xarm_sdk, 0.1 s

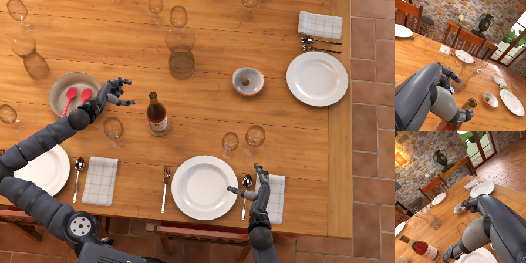R 585 34 407, -1 92 -38, 100 1 0, 96, tips 15 -13 123, 21 106 124, 4 107 125, -12 106 122, -27 102 104. L 486 537 377, 78 -41 -47, -47 -88 0, 42, tips 15 -8 124, 15 -86 125, 6 -43 75, -10 -40 66, -22 -39 60. Camera 166 -231 2056, 23 28 -93, 77 -64 0
right.set_servo_cartesian([584.8, 34.1, 407.1, 179.7, -67.5, 91.2])
right.set_gripper_position(850)
right.move_thumb(15.2, -12.7, 122.8)
right.move_index(20.8, 105.8, 124.1)
right.move_middle(3.9, 106.6, 125.4)
right.move_ring(-12.5, 106.2, 122.0)
right.move_little(-27.5, 101.7, 103.7)
left.set_servo_cartesian([485.7, 536.8, 377.1, -179.8, -62.3, -28.1])
left.set_gripper_position(369)
left.move_thumb(14.7, -7.8, 124.2)
left.move_index(14.8, -85.7, 125.3)
left.move_middle(6.1, -43.2, 74.8)
left.move_ring(-10.2, -40.3, 66.0)
left.move_little(-21.7, -38.8, 59.8)

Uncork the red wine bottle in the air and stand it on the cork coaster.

right.set_servo_cartesian([585.1, 34.1, 407.0, 179.7, -67.4, 91.1])
right.move_thumb(15.1, -12.6, 123.1)
right.move_index(20.7, 106.2, 124.0)
right.move_middle(4.1, 106.8, 125.2)
right.move_ring(-12.4, 106.4, 121.9)
right.move_little(-27.6, 104.3, 102.2)
left.set_servo_cartesian([483.2, 538.5, 383.9, -179.9, -62.4, -28.0])
left.set_gripper_position(365)
left.move_thumb(14.6, -7.9, 124.3)
left.move_index(14.8, -85.9, 125.3)
left.move_middle(6.1, -43.0, 75.0)
left.move_ring(-10.3, -40.4, 65.9)
left.move_little(-21.2, -39.3, 59.6)
